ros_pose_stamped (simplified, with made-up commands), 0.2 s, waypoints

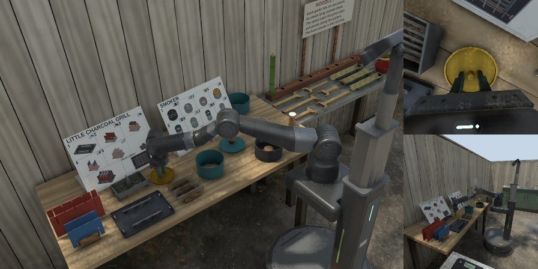R 579 564 21, 0 0 -100, 54 -84 0, 30. Base. Camera -793 1118 1331, 69 -41 -60, -55 -83 -8
pose: {position: {x: 0.5787, y: 0.5637, z: 0.0206}, orientation: {x: -0.960, y: -0.279, z: 0.000, w: 0.001}}
gripper: {position: 0.0305}
base: {forward: 0.0000, left: 0.0000, turn_left: 0.000}

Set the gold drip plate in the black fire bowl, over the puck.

pose: {position: {x: 0.5785, y: 0.5626, z: 0.0526}, orientation: {x: -0.961, y: -0.278, z: -0.003, w: 0.001}}
gripper: {position: 0.0000}
base: {forward: -0.0001, left: 0.0000, turn_left: 0.000}
